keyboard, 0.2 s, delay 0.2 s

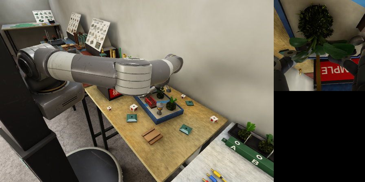R 114 533 802, -28 87 42, -89 -7 -44, 45, tips 0 -38 161, 30 110 169, 0 30 160, -30 112 167. Base. Camera 581, 0 56 83, 100 0 0

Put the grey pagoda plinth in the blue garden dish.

> z12 thumb 0 2 -3 index 0 10 -9 middle 0 1 2 ring 0 6 -5
